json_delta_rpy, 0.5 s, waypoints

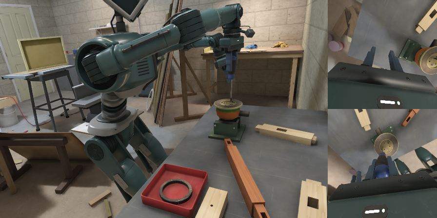R 461 91 1054, 0 0 -100, -48 -88 0, 28. L 450 294 955, 31 1 -95, -1 -100 -2, 38. Base. Camera 468 -843 1227, -31 89 -34, 95 29 -10

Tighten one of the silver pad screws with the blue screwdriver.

{"right": {"position": {"x": -0.7, "y": 0.5, "z": -7.4}, "rotation": {"roll": 0.0, "pitch": -0.2, "yaw": 37.0}, "grip": 0.00}, "left": {"position": {"x": 0.0, "y": 0.1, "z": 0.0}}}
